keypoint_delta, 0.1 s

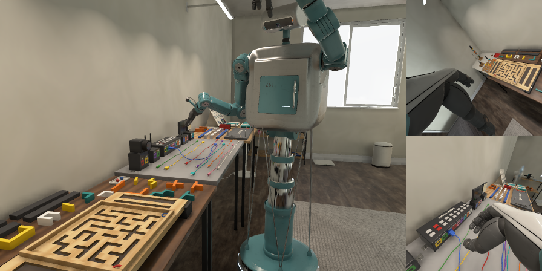R -104 221 1658, -56 83 5, 9 0 100, 25, tips 15 27 124, 21 67 125, 4 67 126. L 199 -251 929, 0 100 0, 58 0 82, 96, tips 15 12 123, 21 -106 124, 4 -106 125. Base. Camera 436, 0 18 98, 100 0 0

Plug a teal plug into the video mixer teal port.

R515509496503502504502502496t500500500i500500500m500500500 L500500500 B500500500
